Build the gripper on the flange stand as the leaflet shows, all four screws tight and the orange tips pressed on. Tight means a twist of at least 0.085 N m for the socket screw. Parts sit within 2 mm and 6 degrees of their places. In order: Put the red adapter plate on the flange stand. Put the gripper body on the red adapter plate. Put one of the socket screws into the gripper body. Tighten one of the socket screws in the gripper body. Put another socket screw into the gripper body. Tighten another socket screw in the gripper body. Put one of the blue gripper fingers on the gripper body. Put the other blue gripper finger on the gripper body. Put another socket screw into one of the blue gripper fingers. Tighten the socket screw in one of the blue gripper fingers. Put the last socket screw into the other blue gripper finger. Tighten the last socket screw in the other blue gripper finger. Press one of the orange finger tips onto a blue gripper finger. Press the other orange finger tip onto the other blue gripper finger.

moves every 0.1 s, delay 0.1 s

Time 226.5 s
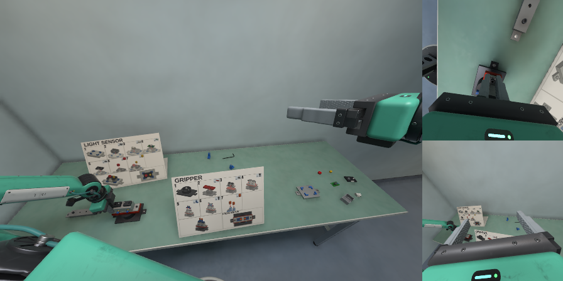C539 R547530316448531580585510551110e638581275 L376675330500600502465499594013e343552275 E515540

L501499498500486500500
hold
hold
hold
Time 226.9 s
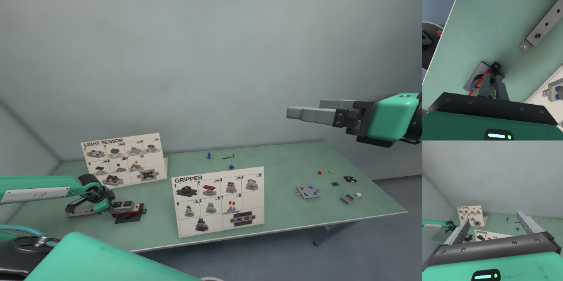C539 R547530316448531580585510551110e638581275 L376675329500600501446499584013e343552275 E515540

hold
L500499500500525501486
L500499502500549501500
L500499502500560500500
L501499502500557500500
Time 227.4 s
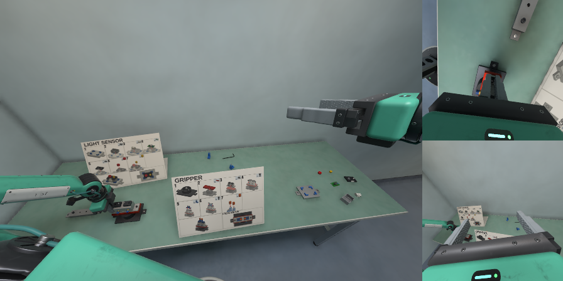C539 R547530316448531580585510551110e638581275 L376675330500600501488499599009e343552275 E515540

L501499501501537500500
L501499500501515500500
hold
hold
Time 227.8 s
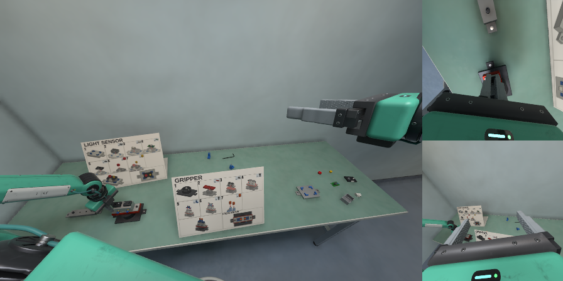C539 R547530316448531580585510551110e638581275 L376675331500600502532498595009e343552275 E515540

hold
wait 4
L500500498500475500514e499505498
L500500496500450500505
L501500496500438500500
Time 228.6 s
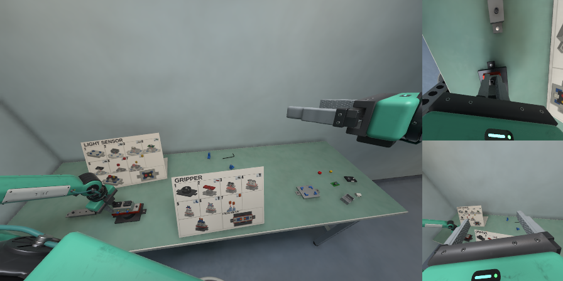C539 R547530316448531580585510551110e638581275 L376675331500600501509499600023e343552275 E515540

L501499495500442500500
L502499496500463500500
L501498497500486500500
hold
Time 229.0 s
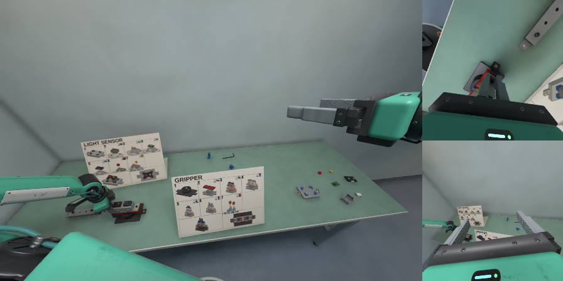C539 R547530316448531580585510551110e638581276 L376675329500600501446499584014e343552274 E515540

hold
L501499499
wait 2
L500499501500525500486
L500499502500549500500
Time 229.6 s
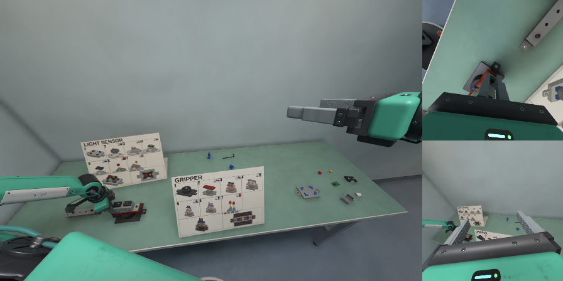C539 R547530316448531580585510551110e638581276 L376675329500600501448499586011e343552274 E515540

L501499503500560500500
L501499502501557500500
L501499501501538500500
hold
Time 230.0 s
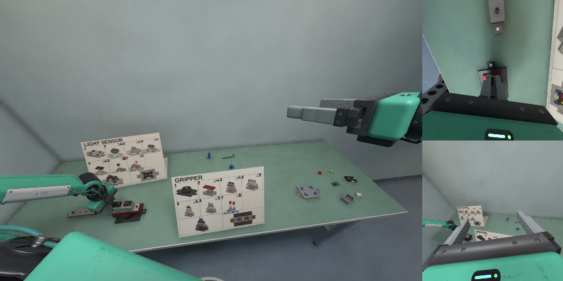C539 R547530316448531580585510551110e638581275 L376675331501600501526499597008e343553274 E515540

hold
hold
L501499498500475500515
L501498496500451500505
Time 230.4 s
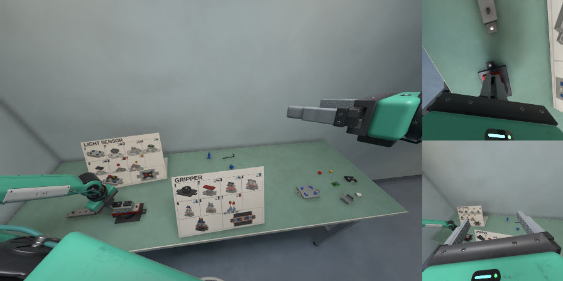C539 R547530316448531580585510551110e638581275 L376675331500600501528499596008e343553275 E515540

L501498495500440500500
L501499495500443500500
L502499497500463500500
L501499498500485500500
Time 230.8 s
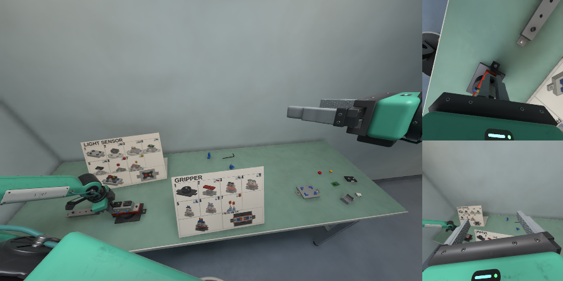C539 R547530316448531580585510551110e638581275 L376675330500600501450499587013e343552274 E515540

hold
hold
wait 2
L500499501500525500486
L500499502500550500500
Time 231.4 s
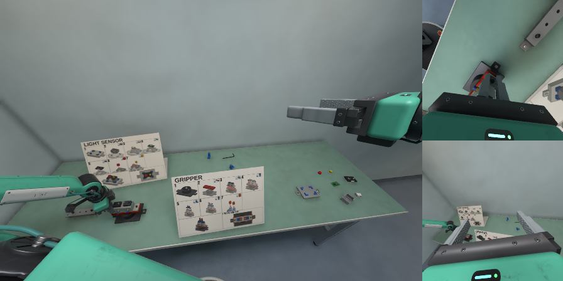C539 R547530316448531580585510551110e638581275 L376675329500600501446499584013e343552274 E515540

L500499502500561500500
L501498502501557501500
L501498501501537501500
L501498500500515500500
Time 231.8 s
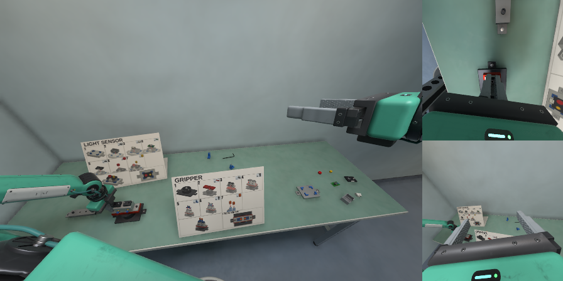C539 R547530316448531580585510551110e638581275 L376675331500600501519499598008e343552275 E515540

hold
hold
L501498497501475500515
L501498496500450500505
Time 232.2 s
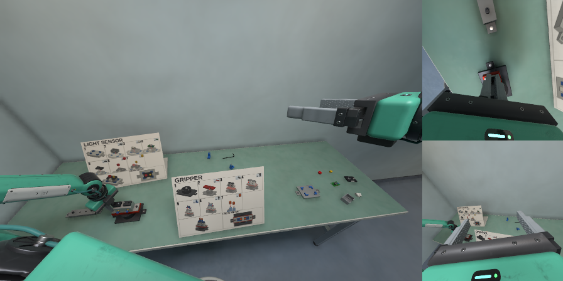C539 R547530316448531580585510551110e638581275 L376675331500600501532499595008e343553275 E515540

L501498495500439500500
L501499495500442499500
L501499496500463499500
L501499498500485500500
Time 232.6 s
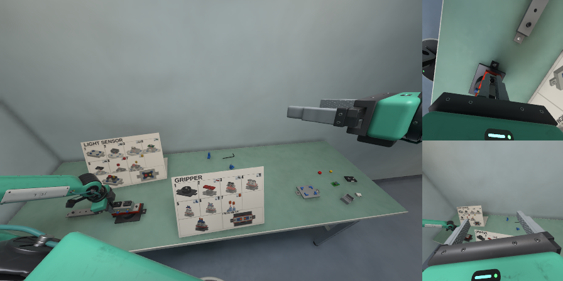C539 R547530316448531580585510551110e638581275 L376674330500600502457498590013e343552274 E515540

L501499499
hold
hold
hold
L500499500500525500487
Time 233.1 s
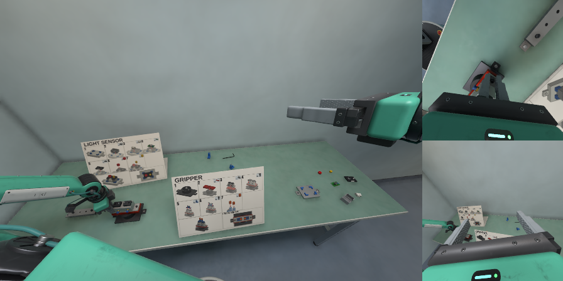C539 R547530316448531580585510551110e638581276 L376674330500600502445499584013e343552274 E515540

L500499502500550500500
L500499503500561501500
L501499502501558501500
L501499501500537500500
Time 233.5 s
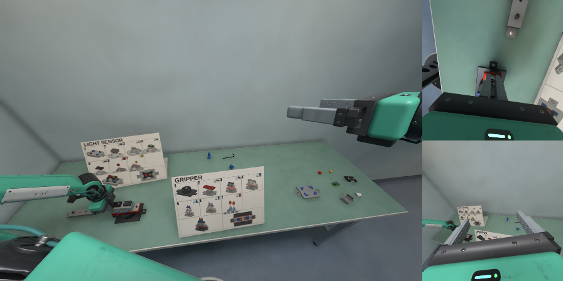C539 R547530316448531580585510551110e638581276 L376675330500600501499499600009e343552275 E515540

L501499500500514500500
L501499499
hold
L501499498500496500514
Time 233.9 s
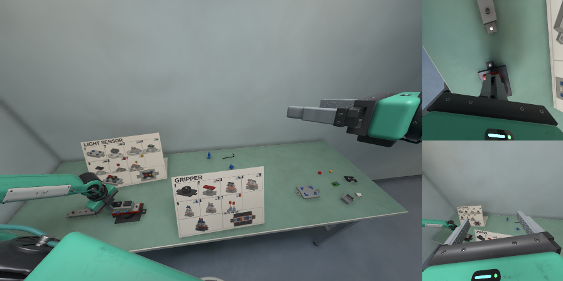C539 R547530316448531580585510551110e638581275 L376675331500600501532499595009e343552275 E515540

L501499497500475500505
L501499496500453500500
L501499495500441500500e499503498
L501499495500443500500
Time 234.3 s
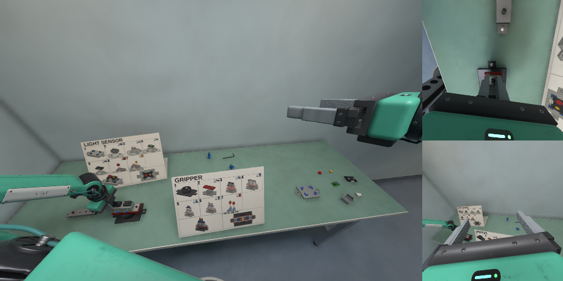C539 R547530316448531580585510551110e638581275 L376675330500600501498499600014e343552275 E515540

L501499497500463499500
L500499497500486500500
L501499499500497500500
hold
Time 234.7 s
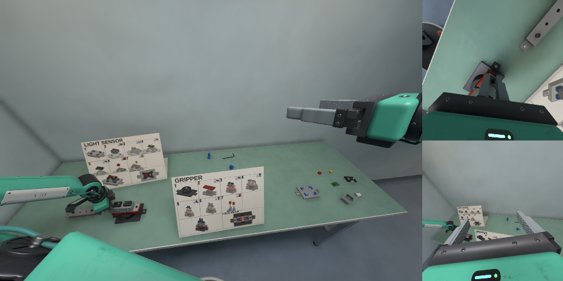C539 R547530316448531580585510551110e638581275 L376675330500600501446499584014e343553274 E515540

hold
L500498500500525500486
L500498502501550501500
L501499502501561501500
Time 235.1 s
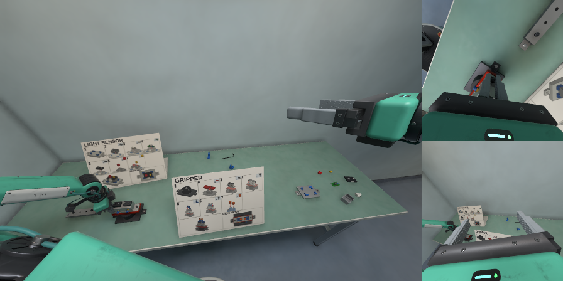C539 R547530316448531580585510551110e638581275 L376675330500600501456499590009e343553274 E515540

L501498502500558500500
L501498501500537500500
L501499500500515500500
hold
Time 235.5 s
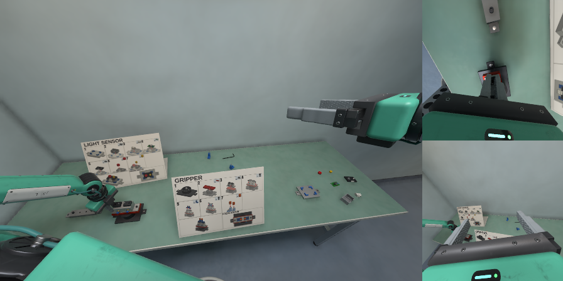C539 R547530316448531580585510551110e638581275 L376675331500600501529499596008e343553274 E515540

hold
L500498498500475500514
L500498496500450500505
L501498495500438500500
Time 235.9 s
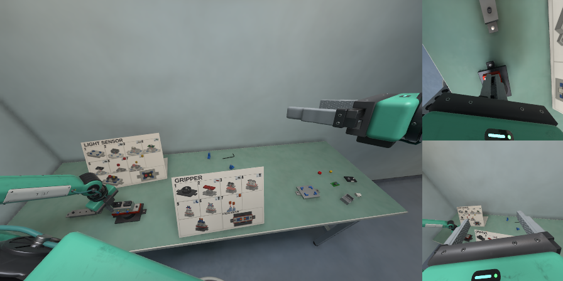C539 R547530316448531580585510551110e638581275 L376675331500600501520499598008e343553275 E515540

L502499495500442500500
L502499496500463500500
L501499498500486500500
hold
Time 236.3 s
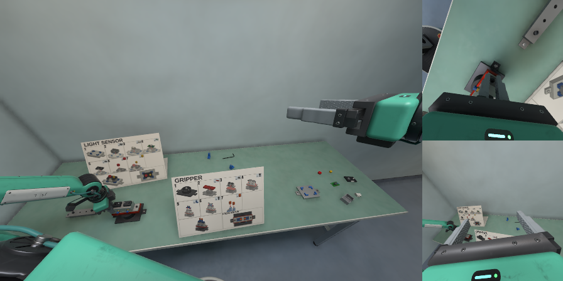C539 R547530316448531580585510551110e638581275 L376675330500600501447499585013e343552274 E515540

L501499499
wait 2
L500499500500524500487
L500499502500549500500
L500499503500561500500
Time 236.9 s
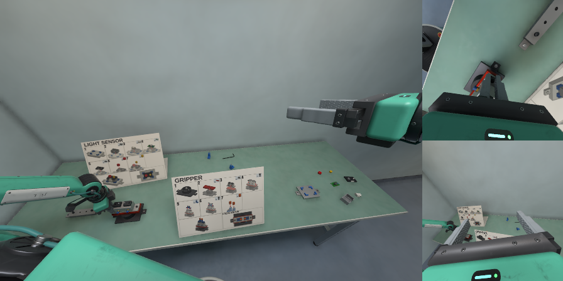C539 R547530316448531580585510551110e638581275 L376675330500600501456499590009e343552274 E515540

L501499502501557501500
L501499498500490500500
hold
hold
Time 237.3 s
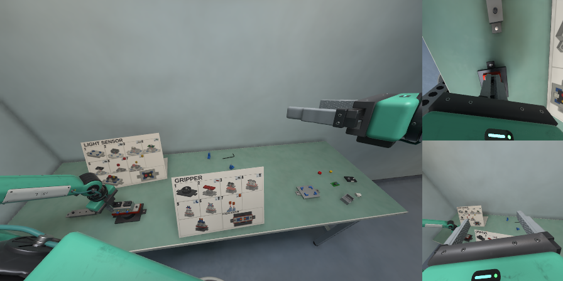C539 R547530316448531580585510551110e638581275 L376675331500600501507499600009e343553275 E515540

hold
hold
L500499499500500500514
L500499499500500500506
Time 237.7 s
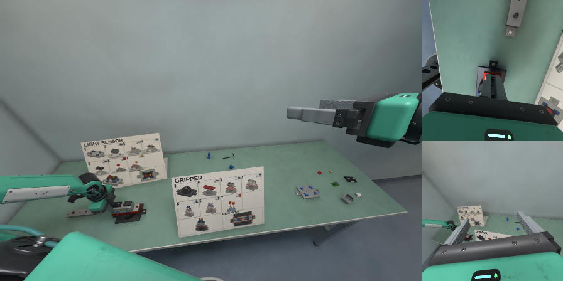C539 R547530316448531580585510551110e638581275 L376675330501600501490499599008e343553275 E515540

L500499498500496500500
L501499497500475500500
L502499496500457501500
L502499497500466501500
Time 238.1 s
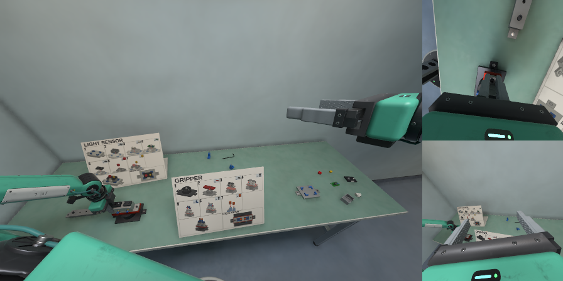C539 R547530316448531580585510551110e638581275 L376675330501600501476499597014e343552275 E515540

L501499498500486500500
hold
hold
L500499499500510500486
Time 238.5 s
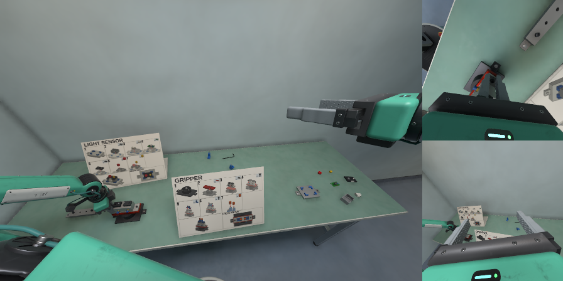C539 R547530316448531580585510551110e638581275 L376675330500600501447500585014e343552275 E515540

L500499500500520500500
L500499500501524500500
L500499500501524500500
L500499500500524500500
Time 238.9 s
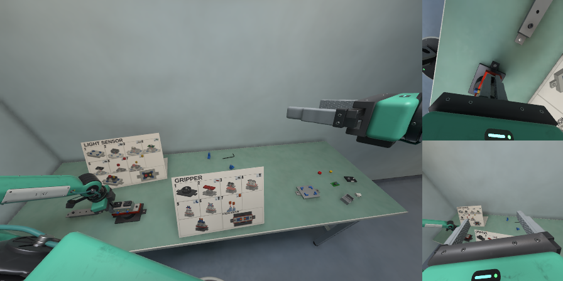C539 R547530316448531580585510551110e638581275 L376675330501600501468499595008e343552275 E515540

L501499500500523500500
L501499500500518501500
L501499499500498500500
hold
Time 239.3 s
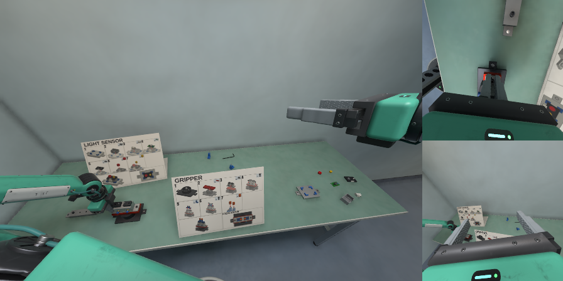C539 R547530316448531580585510551110e638581275 L376675330500600501498499600008e343553275 E515540

hold
hold
hold
L500499499500500500514
L500499499500500500508
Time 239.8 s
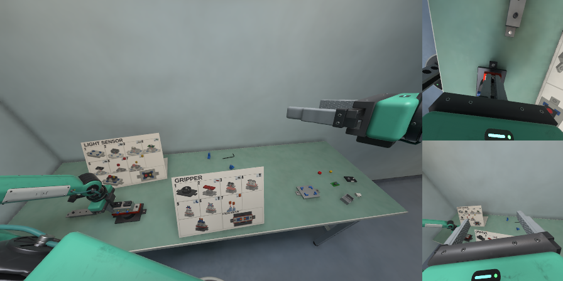C539 R547530316448531580585510551110e638581275 L376675330501600501491499600008e343552275 E515540

hold
hold
hold
hold
L501493498500500500520
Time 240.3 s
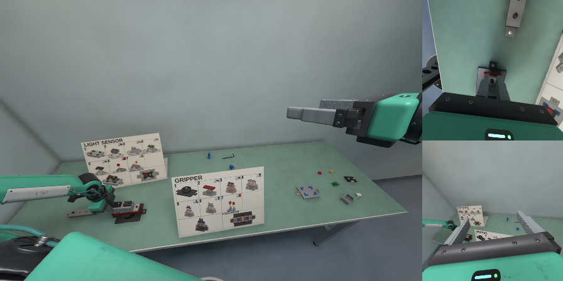C539 R547530316448531580585510551110e638581275 L376675330501600501491499600016e343552275 E515540

L501486498
L501477499
L502470500
L508462505502503501500
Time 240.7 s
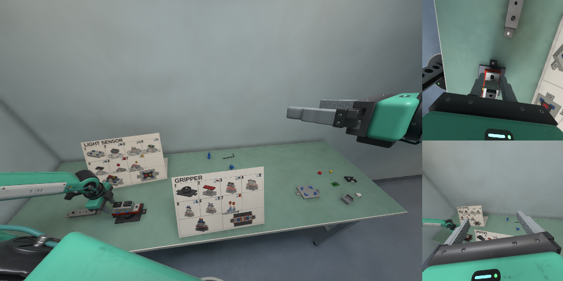C539 R547530316448531580585510551110e638581275 L376668330501600501491499600036e343549273 E515540

L516457512503506503500
L528459522505511506500
L538464530507516508500
L544469535509519509500
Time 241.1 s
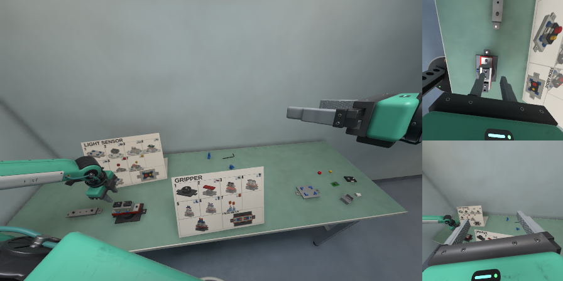C539 R547530316448531580585510551110e638581276 L384652337495600506503494600036e343543271 E515540

L546473537510519509500
L547476538510519509500
L548478538509519509500
L550481538509520509500
